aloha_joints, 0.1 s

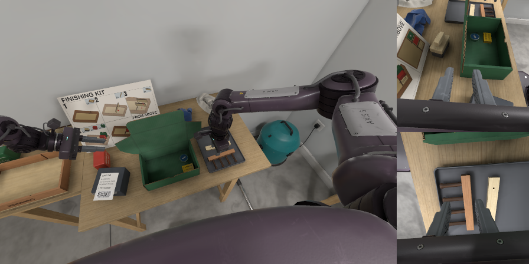R joints 81 40 -109 94 -65 -9 48, 461 -186 918, 0 0 -100, 100 10 0, 36. L joints 65 58 -79 65 -63 47 14, 538 271 1021, 6 -82 -57, -100 -7 0, 28. Torso joints 865. Camera 128 -18 1566, 56 -14 -81, -25 -97 0
[1.132, 1.005, -1.385, 1.139, -1.100, 0.813, 0.238, 0.25, 1.417, 0.693, -1.905, 1.644, -1.141, -0.153, 0.843, 0.33, 0.865]

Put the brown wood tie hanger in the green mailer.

[1.134, 1.001, -1.390, 1.129, -1.101, 0.817, 0.234, 0.25, 1.399, 0.738, -1.952, 1.565, -1.068, -0.126, 0.715, 0.33, 0.866]
